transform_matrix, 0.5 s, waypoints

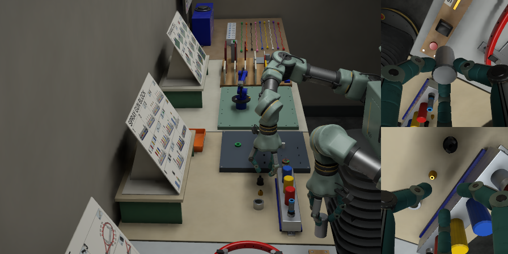R 474 17 77, 1 0 -100, -100 9 -1, 38, tips 0 -27 147, 23 13 146, -23 13 146. L 379 423 172, 0 0 -100, 57 82 0, 26, tips 0 21 146, 18 -10 147, -18 -10 146. Base. Camera 693 1539 1037, 2 -89 -46, -100 0 -5
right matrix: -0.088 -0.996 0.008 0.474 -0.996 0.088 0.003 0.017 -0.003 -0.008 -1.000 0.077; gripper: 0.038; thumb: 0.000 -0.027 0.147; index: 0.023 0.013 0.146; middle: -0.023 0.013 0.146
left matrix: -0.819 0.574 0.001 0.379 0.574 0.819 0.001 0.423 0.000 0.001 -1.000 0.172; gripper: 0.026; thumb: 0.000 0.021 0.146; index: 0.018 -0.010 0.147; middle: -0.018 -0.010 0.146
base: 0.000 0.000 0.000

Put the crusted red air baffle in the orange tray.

right matrix: -0.088 -0.996 0.003 0.403 -0.996 0.088 0.001 -0.030 -0.001 -0.003 -1.000 0.122; thumb: 0.000 -0.028 0.147; middle: -0.024 0.013 0.147
left matrix: -0.819 0.574 0.001 0.380 0.574 0.819 0.002 0.422 0.000 0.002 -1.000 0.172; gripper: 0.011; thumb: 0.001 0.007 0.139; index: -0.003 0.001 0.135; middle: 0.002 0.001 0.135
